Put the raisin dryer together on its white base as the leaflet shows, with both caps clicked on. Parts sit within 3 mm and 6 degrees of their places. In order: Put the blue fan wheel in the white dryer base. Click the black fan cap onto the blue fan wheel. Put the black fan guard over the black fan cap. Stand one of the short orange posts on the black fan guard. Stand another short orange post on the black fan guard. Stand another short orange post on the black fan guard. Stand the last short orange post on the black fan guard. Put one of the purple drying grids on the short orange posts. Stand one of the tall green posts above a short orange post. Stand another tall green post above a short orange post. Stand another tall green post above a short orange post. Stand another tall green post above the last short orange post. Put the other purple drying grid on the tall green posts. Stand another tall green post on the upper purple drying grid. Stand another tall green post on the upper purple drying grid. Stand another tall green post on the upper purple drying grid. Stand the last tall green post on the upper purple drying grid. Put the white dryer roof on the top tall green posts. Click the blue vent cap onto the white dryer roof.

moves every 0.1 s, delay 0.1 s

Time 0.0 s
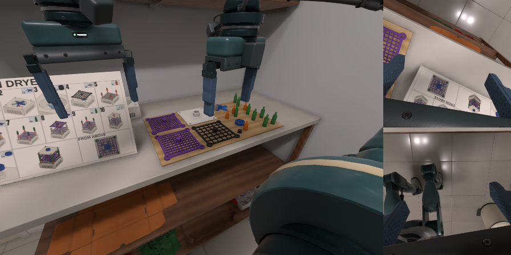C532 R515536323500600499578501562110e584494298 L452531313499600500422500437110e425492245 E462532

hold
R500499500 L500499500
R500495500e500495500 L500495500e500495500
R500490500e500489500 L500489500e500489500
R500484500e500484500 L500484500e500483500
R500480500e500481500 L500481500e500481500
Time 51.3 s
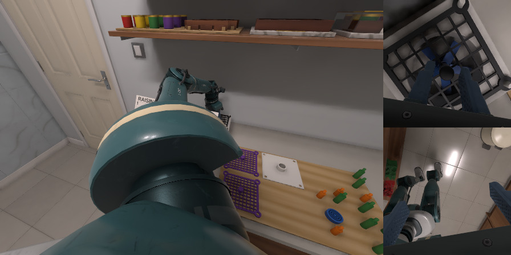C538 R575533167499600501523501403110e522491116 L532624430530594516546501411033e479546360 E577538

L528488464500498499500
L533498459501497499500
L536503455501497498500
L535504455501497498500
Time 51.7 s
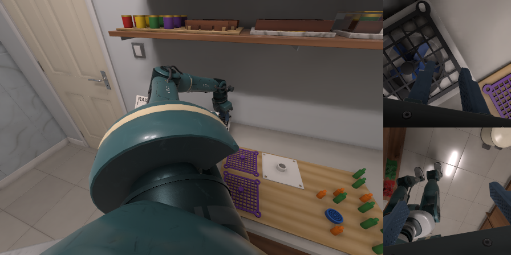C538 R575533167499600501523501403110e522491116 L544620415530593518549501413033e472546360 E577538

L534504455500497498500
L535504455500497498500
L535503455500497498500
L535503455501498498500
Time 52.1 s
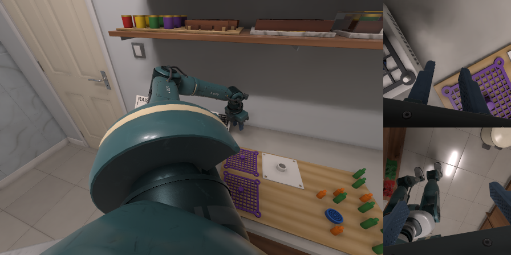C538 R575533167499600501523501403110e522491116 L559622397532592521553501415033e476546360 E577538

L534504455501497498500e523498503
Re500499499 L534504455501497498500e528496502
L535503455501497498500e533497502
L535503456501497498500e536498499
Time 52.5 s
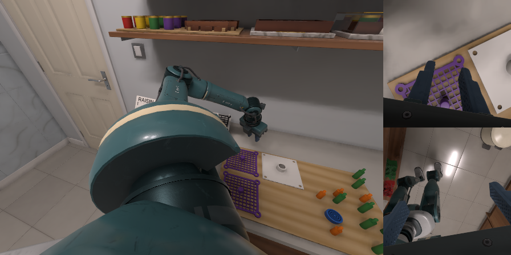C538 R575533167499600501523501403110e523492115 L574624378534591524556501417033e487545361 E577538

L535503456500497498500
L534503456500497499500
L534504455501497499500
L535503455501497498500
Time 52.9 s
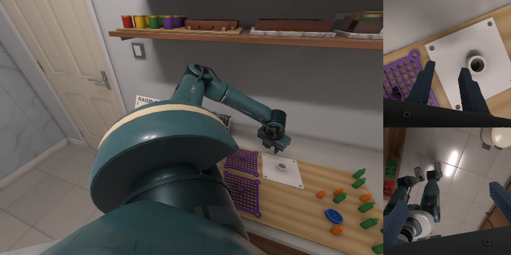C538 R575533167499600501523501403110e523491116 L587624362535590526559500419033e500545360 E577538

L534503456501498498500e545501486
L534503456501498498500e546500482
L535503456502497498500
L534503456501497498500
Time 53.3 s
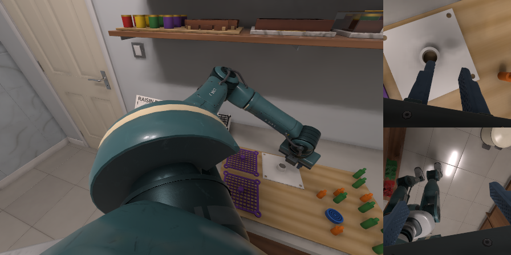C538 R575532167499600500523501403110e522491116 L603625342537588529562500422033e524545352 E577538

L533503458501498498500
L529503461501498499500
L524502469501498499500
L517501478
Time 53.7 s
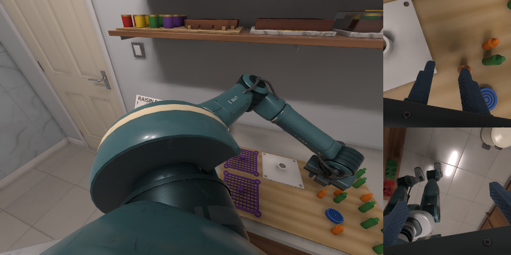C538 R575532167499600500523501403110e522491116 L616627325537587532565500424033e539548341 E577538

L509500490
L502500497
hold
hold
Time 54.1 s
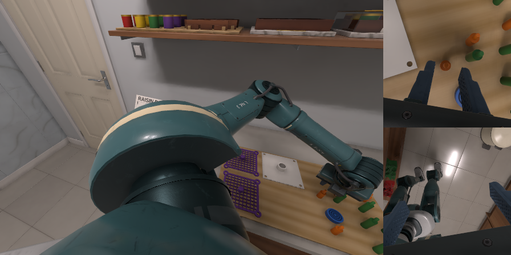C538 R575532167499600501523501403110e522491116 L620627321537587533566500425033e541549339 E577538

L503507502
L505515504
L506522506e507509492
L506525506
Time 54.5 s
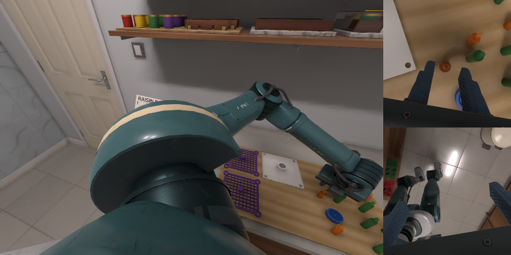C538 R575532167499600501523501403110e522491116 L621631322537587533566500425033e542552338 E577538

L504525504
L502523502
L501518501
L500514500
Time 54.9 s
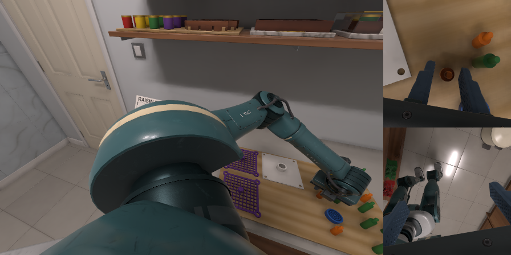C538 R575533167499600501523501403110e522491115 L623641324537587533566500425033e544557335 E577538

L500507500
hold
hold
L500500500500500499467
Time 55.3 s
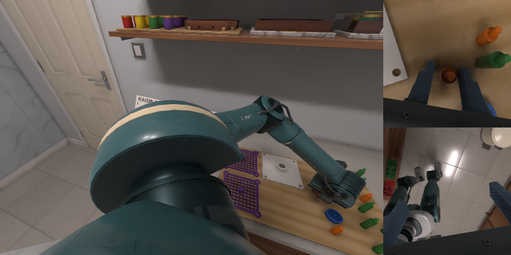C538 R575533167499600501523501403110e522491116 L623644324538587533566500424033e544558334 E577538

hold
L500500500500500500500
L500500500
hold
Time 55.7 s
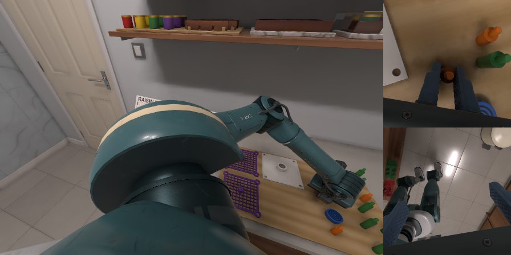C538 R575533167499600501523501403110e522491116 L623644324538587533566500424018e544558334 E577538

hold
L500498500
L499490502
L497482506500499500500
L488483521500497500500
L478489536500495500500
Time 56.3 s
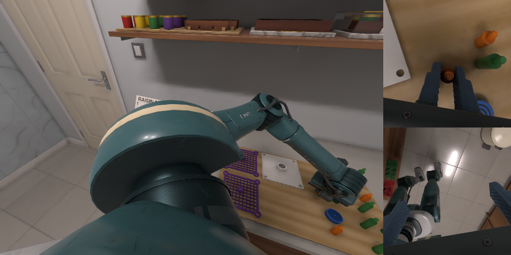C538 R575533167499600501523501403110e522491116 L622639325538586533566500425018e541555338 E577538

L472493546500494500500e472488527
L471493549500494500500
L470492550500494500500
L470493549500493501500
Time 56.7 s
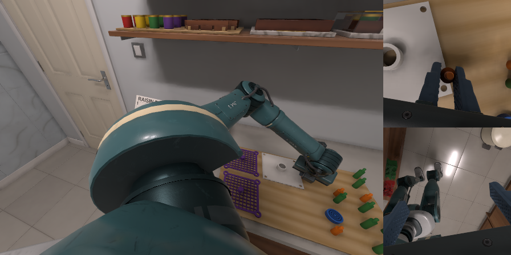C538 R575533167499600501523501403110e522491116 L610636344535586536572500431018e528551349 E577538

L470492550500493501500
L470493549500494500500
L470492550500494500500e466493515
L471492549500494500500e471493511
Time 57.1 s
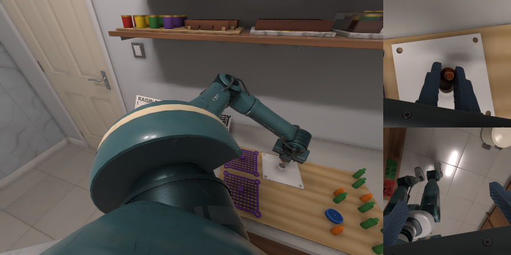C538 R575533167499600501523501403110e522491116 L598633362531587539578500437018e517549355 E577538

L471492550501493500500e472494509
L471493549501493500500
L469494549500493500500
L470492550500494500500
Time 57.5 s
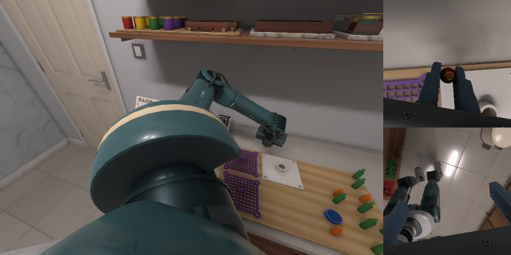C538 R575534167499600501523501403110e523492115 L584630385527586542584500446018e502548360 E577538

L470492550500494500500
L470493549500494500500
L470493550501493500500
L470492550501493500500
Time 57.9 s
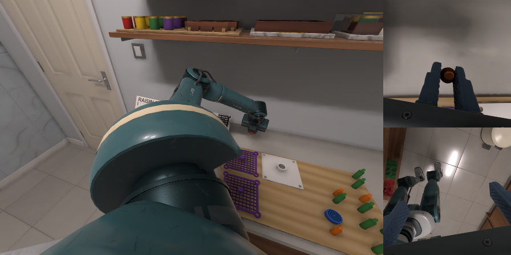C538 R575534167499600501523501403110e523491115 L571627406523587544589500453018e493547361 E577538

L471492549500494500500
L470492549500494500500
L472493546500494500500
L474493543501494500500
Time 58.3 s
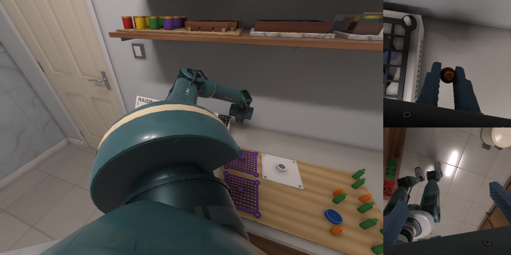C538 R575534167499600501523501403110e523491115 L560624424520587546592500461018e491548361 E577538

L480495534501495500500
L486496524
L493498512500499500500
hold
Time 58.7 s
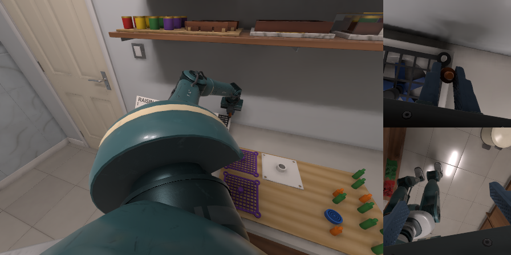C538 R575534167499600501523501403110e523491115 L551622439516586548594500467018e494549361 E577538

hold
hold
hold
L502500505
L504501509
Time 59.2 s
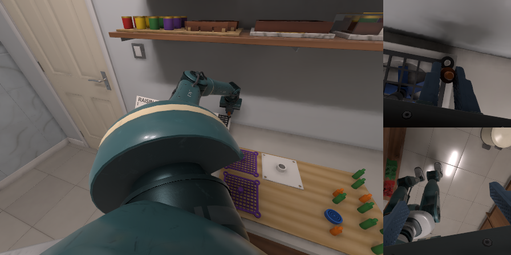C538 R575534167499600501523501403110e523491115 L550622439516587547594500467018e495550360 E577538

L505502510
L504502509
L503504506
L501508502
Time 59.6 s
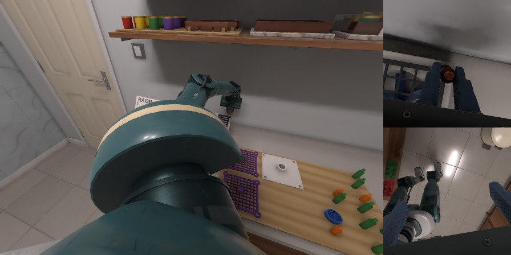C538 R575534167499600501523501403110e523491115 L552622443516587547594500467018e500552359 E577538

L500510500
L500510500
L500508500
L500508500
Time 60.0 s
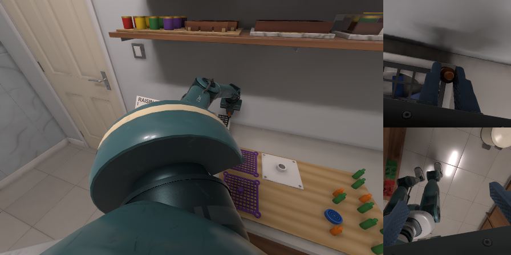C538 R575534167499600501523501403110e523491115 L552626443516587547595500467018e503555358 E577538

L500505500
hold
hold
L500501500500500500514
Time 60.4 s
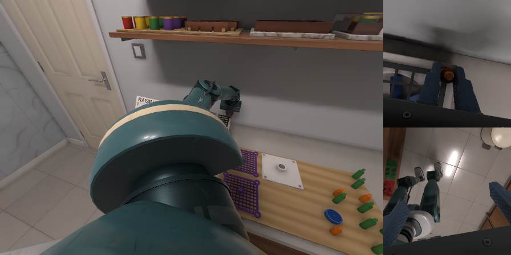C538 R575534167499600501523501403110e523491115 L552628444516586548594500467018e504556358 E577538

hold
hold
hold
L500498499
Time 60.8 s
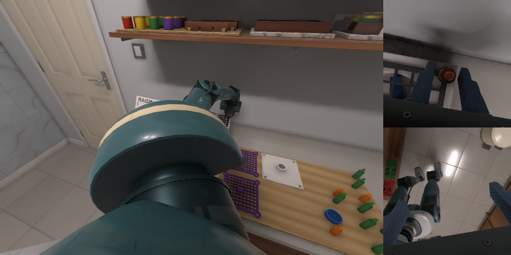C538 R575534167499600501523501403110e523491115 L552628443516586548594500467032e504556358 E577538

L500490500
L500481499
L502474491
L505472481
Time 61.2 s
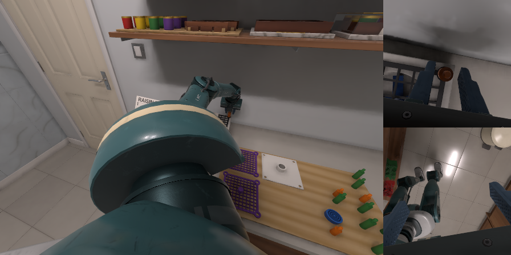C538 R575534167499600501523501403110e523491115 L552623443516586548594500467032e502553359 E577538

L508480466
L512491453
L513497447
L514498447
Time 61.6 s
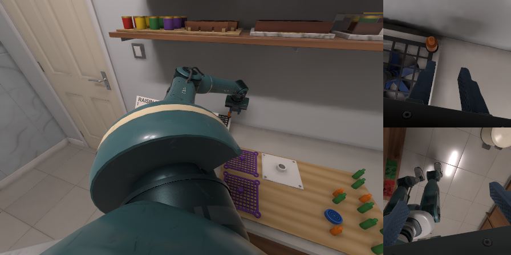C538 R575534167499600501523501403110e523491115 L557616425517586548594500467032e487546361 E577538

L514498447
L514498446
L514498446
L513499447499500501500
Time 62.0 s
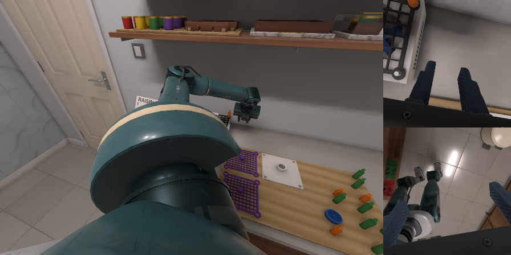C538 R575534167499600501523501403110e523491115 L563615403517586548595500467032e484546361 E577538

L514499446
L514498446e513497501
L514498447e517496501
L513498447
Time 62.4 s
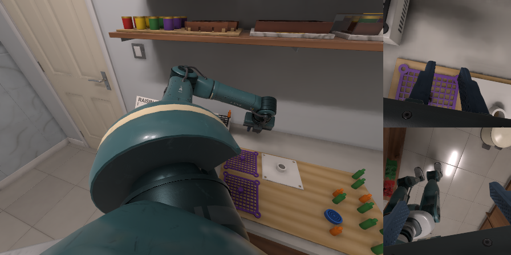C538 R575534167499600501523501403110e523492115 L569614380517586548595500467032e489545361 E577538

L513498447
L514498447
L515499447
L516501448e538499493
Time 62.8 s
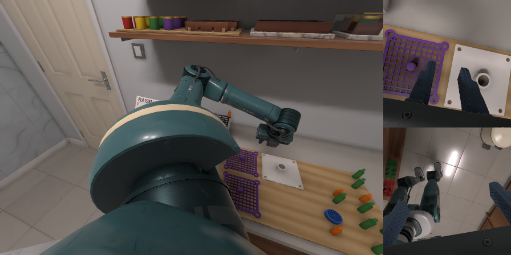C538 R575534167499600501523501403110e523491115 L575613361517586548595500467032e496545360 E577538

L517502448
L519503449
L520505449
L521507450
